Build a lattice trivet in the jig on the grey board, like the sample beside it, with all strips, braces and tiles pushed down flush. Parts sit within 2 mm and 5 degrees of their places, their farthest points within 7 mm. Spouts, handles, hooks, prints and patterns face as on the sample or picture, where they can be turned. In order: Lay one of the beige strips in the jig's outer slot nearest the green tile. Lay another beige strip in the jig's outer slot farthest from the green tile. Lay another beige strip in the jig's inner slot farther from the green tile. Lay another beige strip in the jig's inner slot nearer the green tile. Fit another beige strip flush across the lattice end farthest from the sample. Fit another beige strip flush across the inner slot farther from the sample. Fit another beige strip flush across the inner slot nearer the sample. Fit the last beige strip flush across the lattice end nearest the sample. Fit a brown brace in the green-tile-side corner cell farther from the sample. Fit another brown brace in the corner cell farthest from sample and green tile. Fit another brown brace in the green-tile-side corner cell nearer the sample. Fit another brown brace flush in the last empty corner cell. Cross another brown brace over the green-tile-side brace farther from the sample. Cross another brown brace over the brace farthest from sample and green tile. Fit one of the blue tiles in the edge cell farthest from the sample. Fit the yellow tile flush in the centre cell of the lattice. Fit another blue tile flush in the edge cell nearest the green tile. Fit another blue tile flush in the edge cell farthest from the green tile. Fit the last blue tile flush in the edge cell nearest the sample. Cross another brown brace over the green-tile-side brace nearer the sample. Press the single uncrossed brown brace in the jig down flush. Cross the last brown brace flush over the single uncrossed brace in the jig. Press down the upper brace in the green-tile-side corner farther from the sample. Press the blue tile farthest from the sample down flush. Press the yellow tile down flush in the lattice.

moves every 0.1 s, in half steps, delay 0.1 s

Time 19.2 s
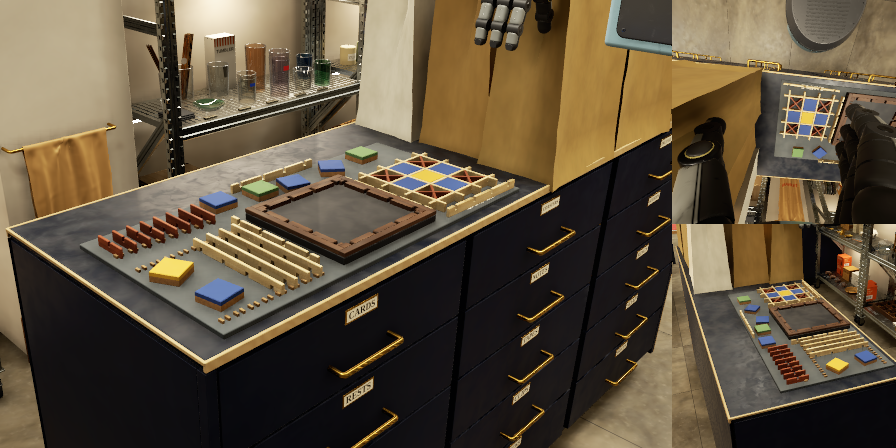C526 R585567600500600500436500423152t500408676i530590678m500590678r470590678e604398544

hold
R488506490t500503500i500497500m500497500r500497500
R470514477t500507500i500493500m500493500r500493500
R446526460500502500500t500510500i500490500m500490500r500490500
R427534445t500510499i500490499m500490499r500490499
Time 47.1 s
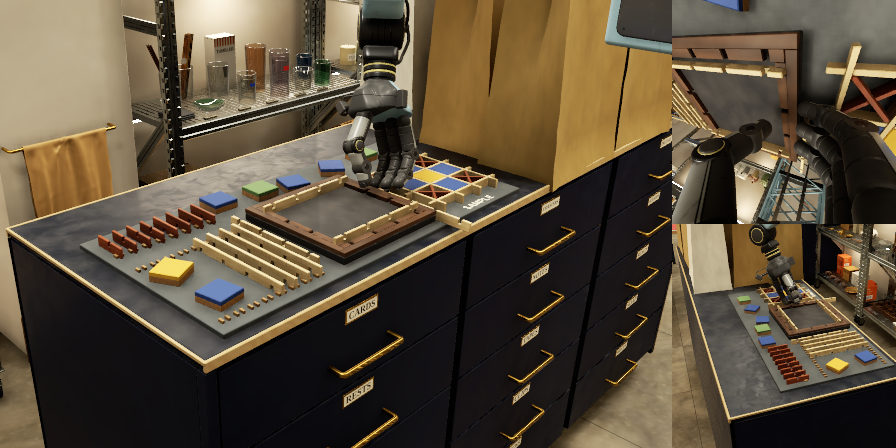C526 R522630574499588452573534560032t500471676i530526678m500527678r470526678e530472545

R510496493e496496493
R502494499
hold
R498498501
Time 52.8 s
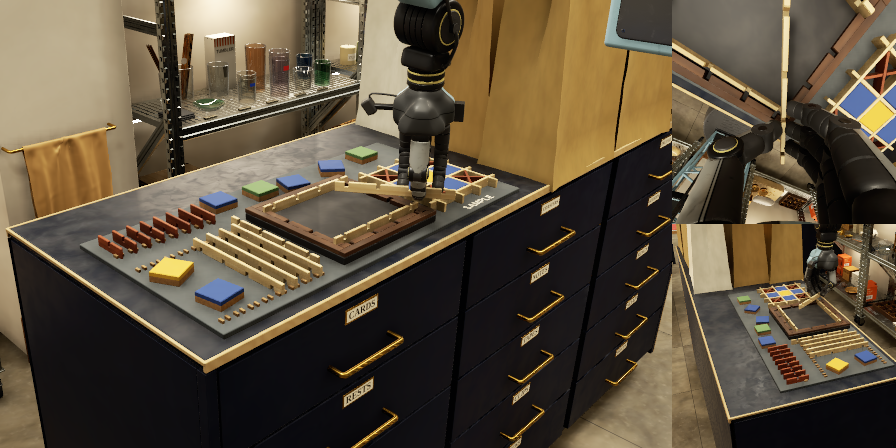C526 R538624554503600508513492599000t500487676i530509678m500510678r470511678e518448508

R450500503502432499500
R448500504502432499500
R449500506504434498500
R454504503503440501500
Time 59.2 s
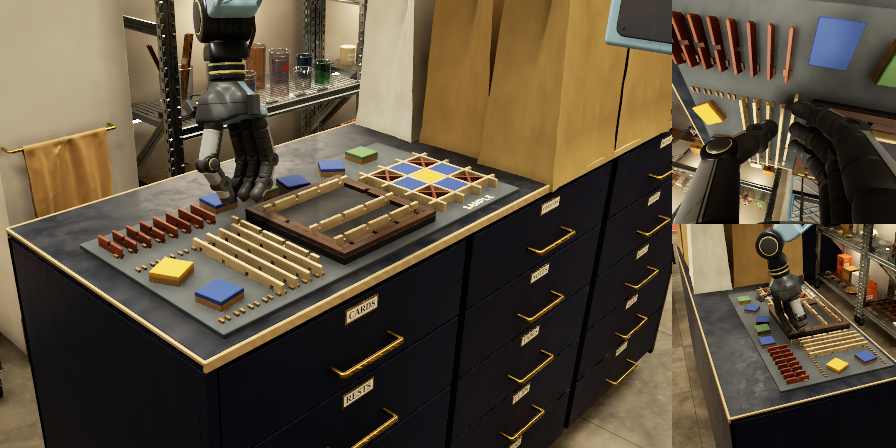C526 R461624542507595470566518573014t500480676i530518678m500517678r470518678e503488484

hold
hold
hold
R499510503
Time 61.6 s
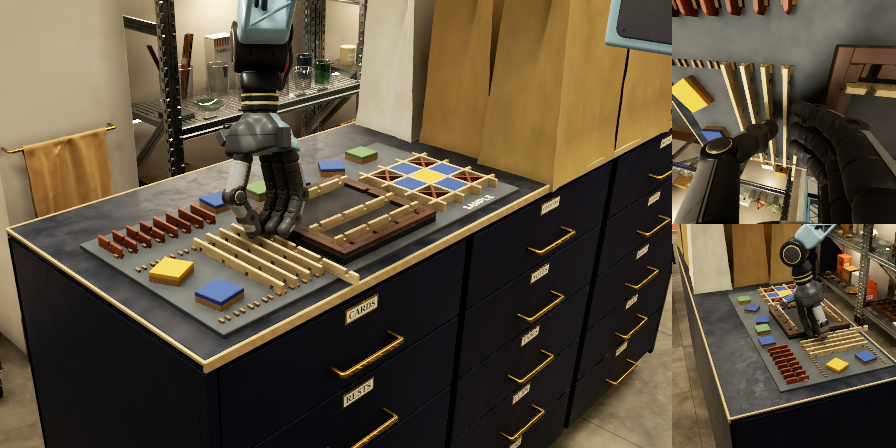C526 R475632526504595468571520568014t500480676i530517678m500517678r470518678e503483474

R523500479e500494482
R521500480
R519500484
R510496493i500501501
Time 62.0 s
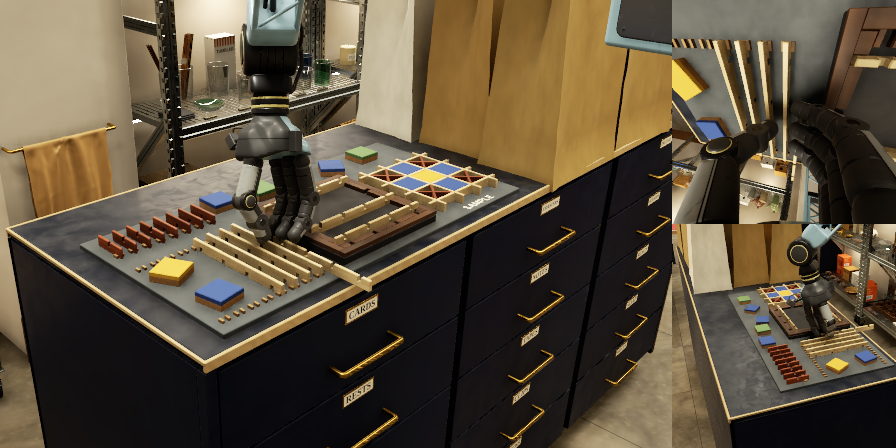C526 R480632522504595468571520568014t500480676i530517678m500517678r470518678e503481471

R501494502
hold
Ri500499500
hold
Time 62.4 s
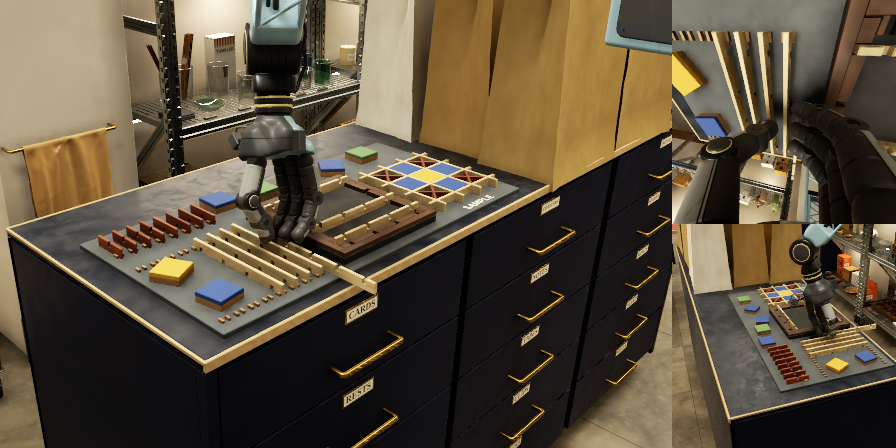C526 R480631522504594467571520568014t500480676i530518679m500517678r470518678e503480471

hold
R502474499t500501500
R508454494503500501500
R535454471513498500500e509448435
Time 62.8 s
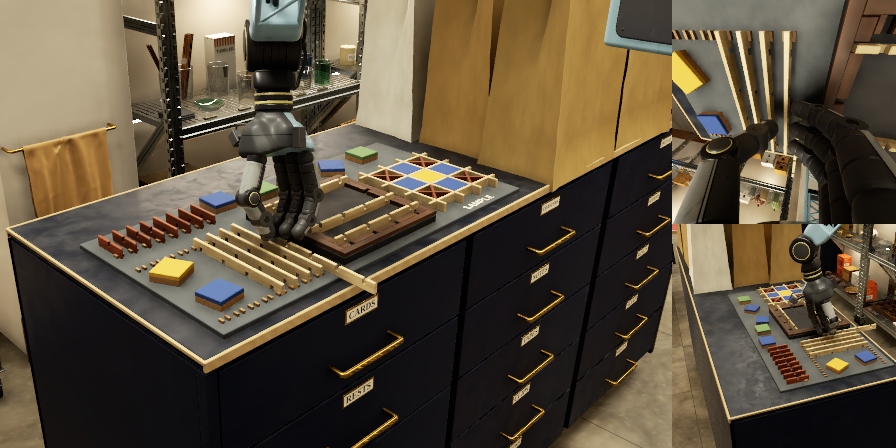C526 R481627521504595468571520568013t500481676i530517679m500517678r470518678e504476469

R568474443524496499500e515448393
R588488422531496500500e524450362
R595496418536496500500e533458353
R594508425536496500500e537476360
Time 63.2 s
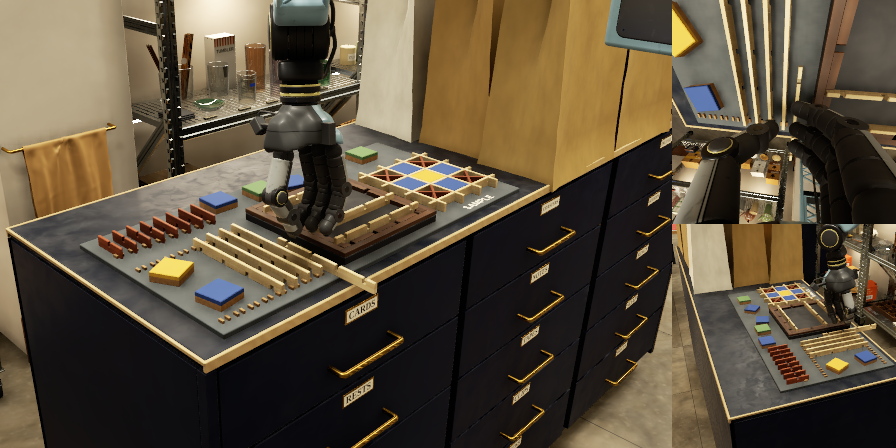C526 R496624508504599487569506572013t500481676i530517679m500517678r470518678e508466445

R584518435531498500500e536494376
R560530454523500497500e524518411
R533536477514500497500e510532450
R512528494e501526479
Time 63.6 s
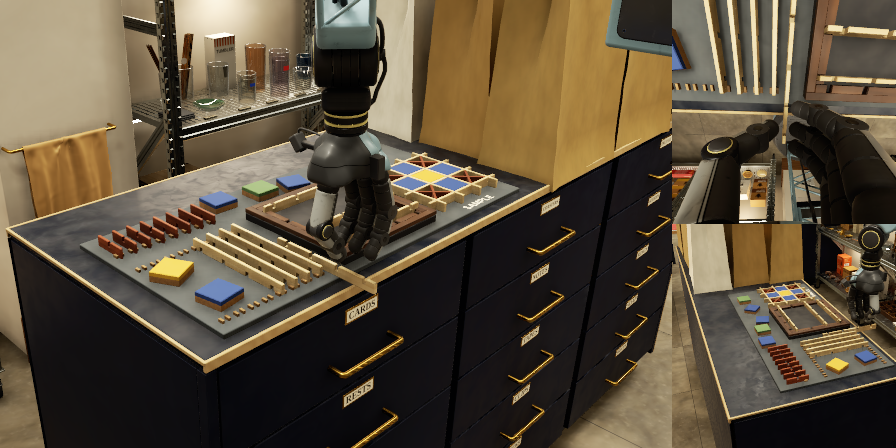C526 R509628499505600504569494572013t500481676i530517679m500517678r470518678e513467427

hold
hold
hold
hold
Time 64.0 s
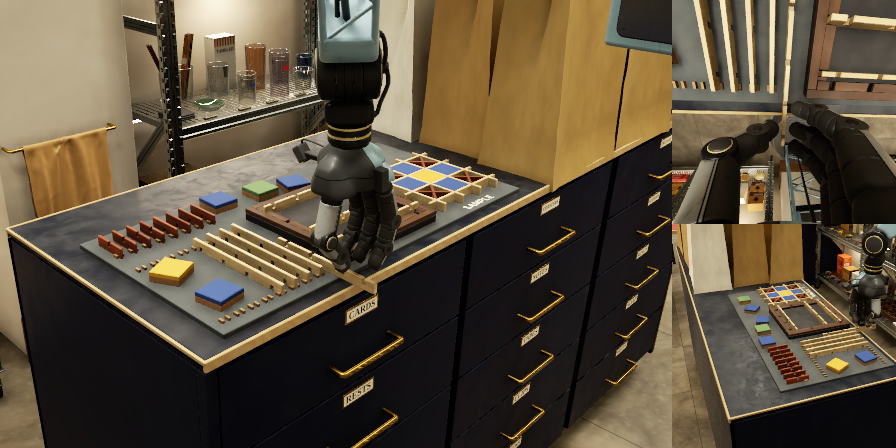C526 R510630499505600505568493573013t500481676i530517679m500517678r470518678e513469426

R500504500
R500510500
R502512499
R501512502
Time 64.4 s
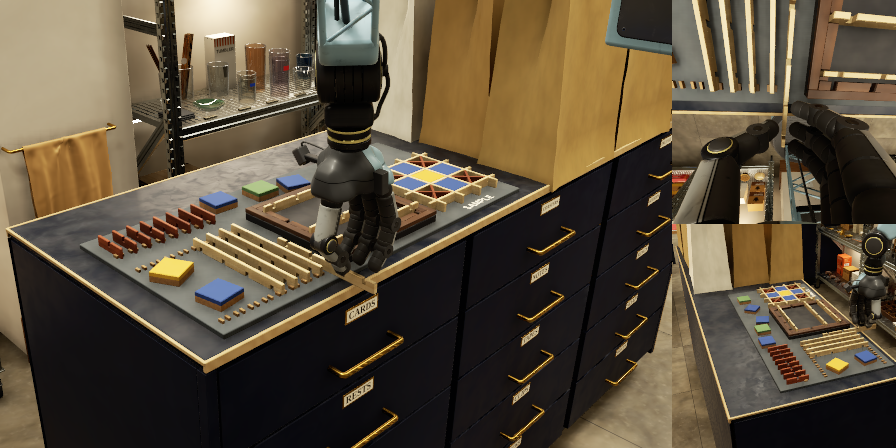C526 R510632499505600505568493573013t500481676i530517679m500517678r470518678e512470426

R501512502
R501512502
R500512500
R500512500
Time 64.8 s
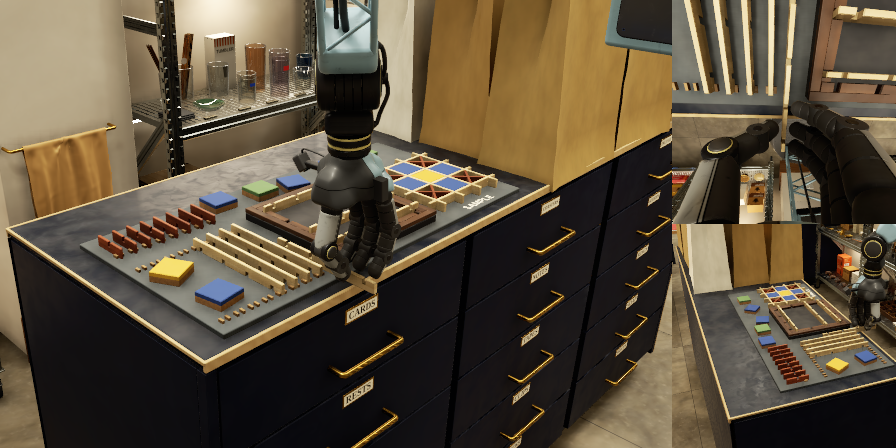C526 R510634499505600505568493573013t500481676i530517679m500517678r470518678e512472427

R502512499
R502510499
R500510500
R500508500
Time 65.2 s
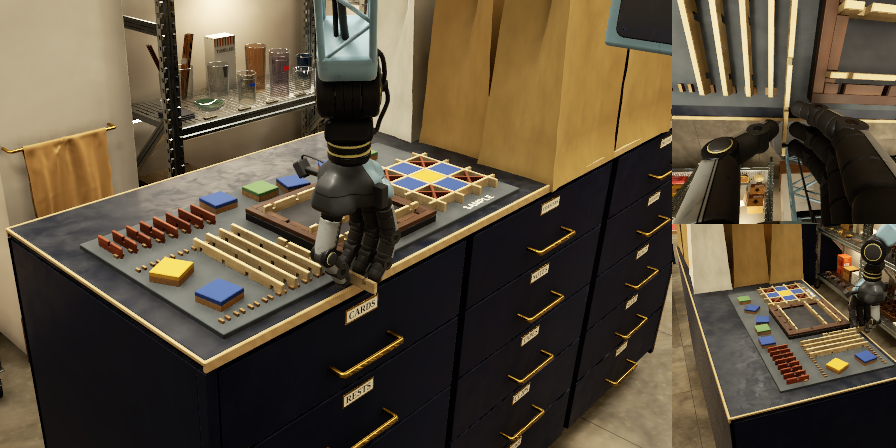C526 R510637499505600505568493573013t500481676i530517679m500517678r470518678e511474427

hold
hold
Rt500501501i500498500r500498500
Rt500504501i500494500m500496501r500495500
Rt500505500r500494500
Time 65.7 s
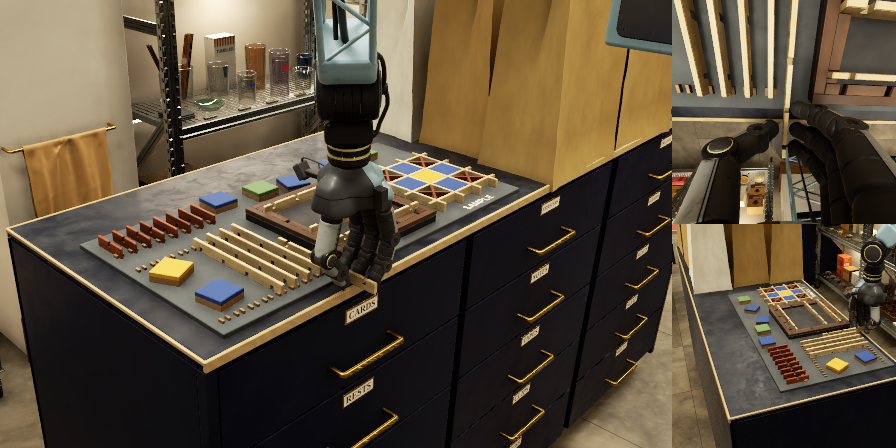C526 R510637499505600505569493572013t500481676i530517679m500517678r470517678e511474427

Rt500506499i500493499m500496500r500494499
Rt500506499i500493499m500494499r500494499
Rt500503500i500493499m500494500r500495500
Rt500500499i500499499m500498500r500500499
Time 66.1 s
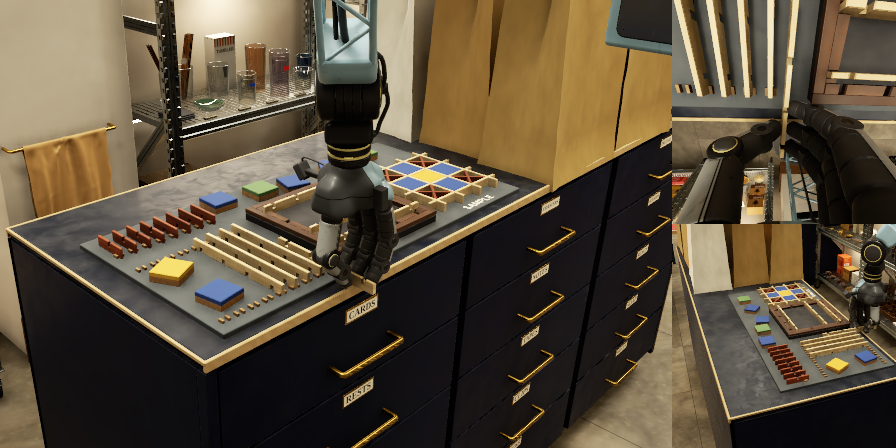C526 R510637499505600505569493572003t500486676i530513679m500512678r470511678e511474427

Rt500508496i500495497m500497498r500497498
R500502500500500500500t500517492i500492496m500494496r500493496
Rt500523489i500488495m500490495r500489495
Rt500521490
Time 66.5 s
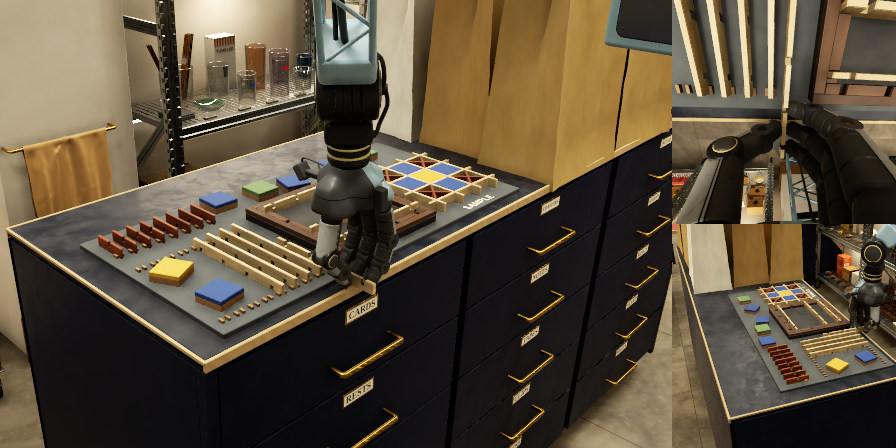C526 R510637499505600505569493572001t500487675i530511678m500511678r470511678e511474427

hold
R500498500e502502495
R500484500e504490495
R501466502e507474496
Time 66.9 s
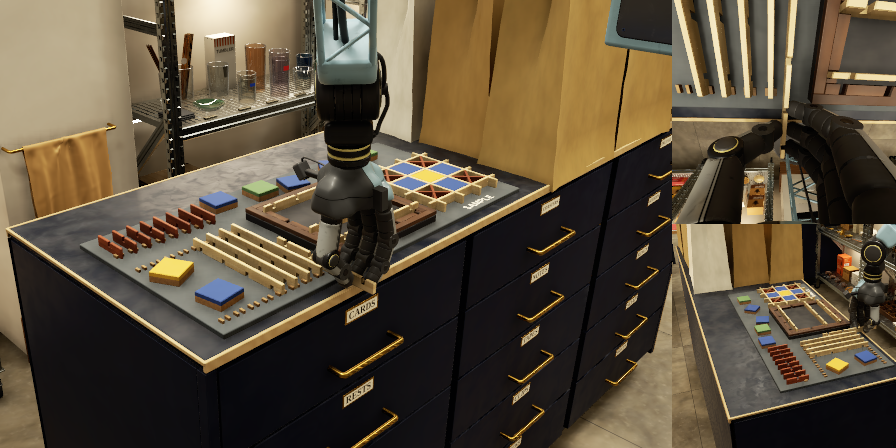C526 R510637499505600505569493572000t500488675i530511678m500511678r470511678e511475427

R500448518500492500500e507460501
R501442538500480500500e505462509
R502454566499460498500e494482528
R502474589501444497500e484506544
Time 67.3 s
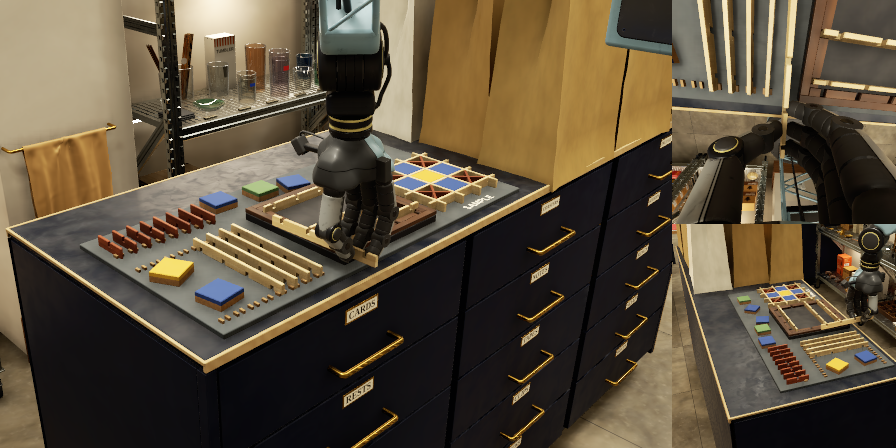C526 R510627504504600506561493579000t500488675i530511678m500511678r470511678e513468427

R502492605501434497500e476524555
R503498606501432497500e475532562
R503500606502432499500e477536561
R502500605502432499500e479536565
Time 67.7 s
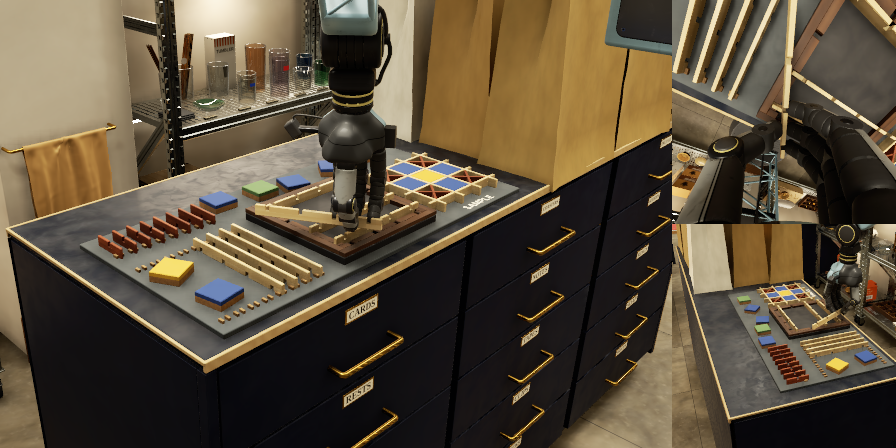C526 R510625524503600507520492598000t500488675i530511678m500511678r470511678e509471437

R503500606502432499500e481536564
R503500606502432499500e483536567
R504500606502432499500e485538568
R502498605504432500500e488534569
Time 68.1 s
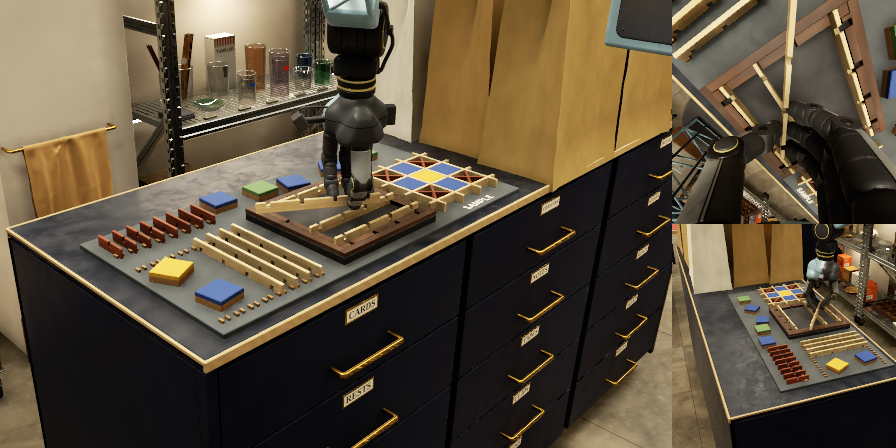C526 R511625549500600509466492594000t500488675i530511678m500511678r470511678e504481455

R502502596504436500500e492534567
R501506582503444501500e494532564
R503518559502460499500
R500524536502474499500
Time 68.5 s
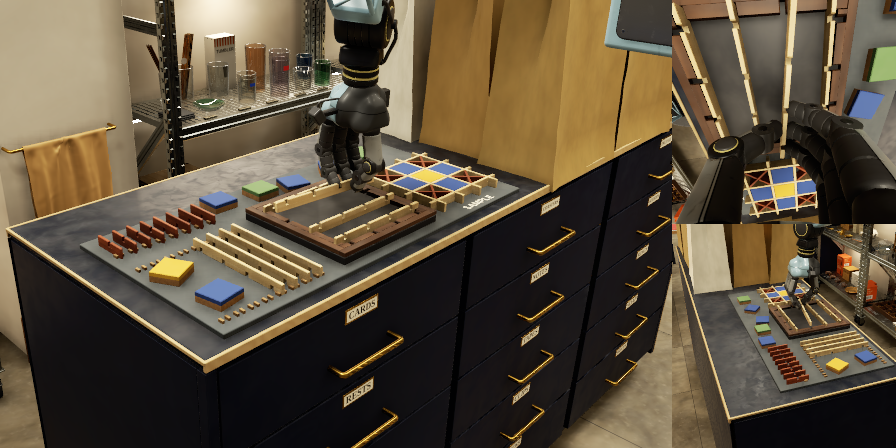C526 R511626565497600509435491575000t500488675i530511678m500511678r470511678e503486465

R501520515
R500508504501496502500
hold
hold
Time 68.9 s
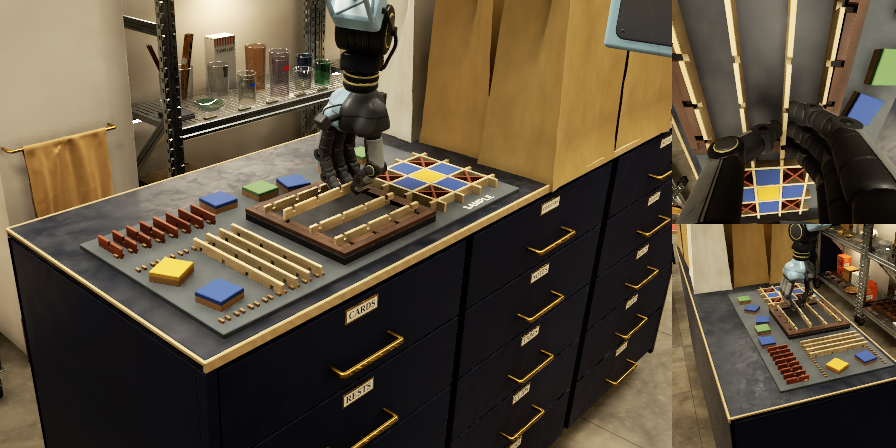C526 R511629568496599509429491569000t500488675i530511678m500511678r470511678e502490470

hold
R500500500500498500500
R501500502500494500500
R501504502
R500508500
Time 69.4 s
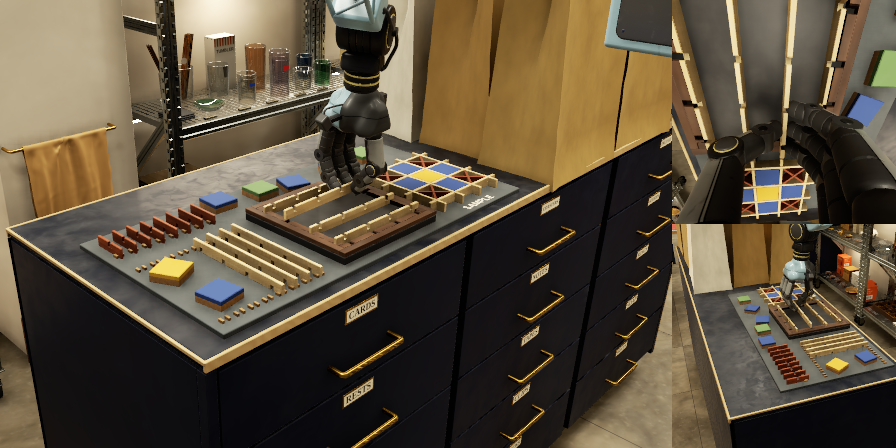C526 R511629568496599510427490568000t500488675i530511678m500511678r470511678e502490470

R499508498
R498504496
R498504496
R499506498498500501500
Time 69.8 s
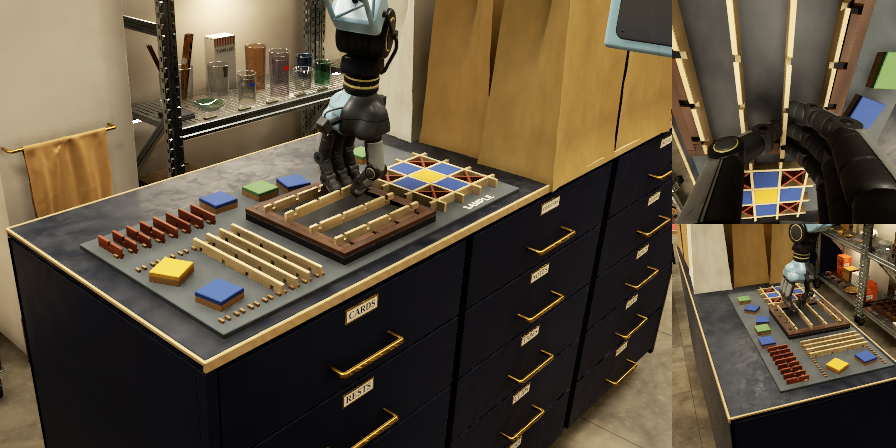C526 R511630568496599510427490568000t500488675i530511678m500511678r470511678e502491470

R499506498497498504500
R499504498496498505500e500504513
R499502498
hold
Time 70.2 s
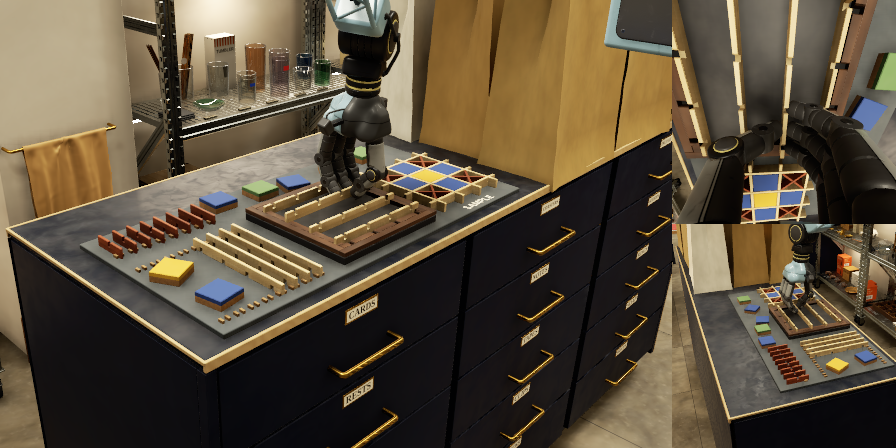C526 R511631568494600507427490568000t500488675i530511678m500511678r470511677e502491472

hold
hold
R500500500
hold
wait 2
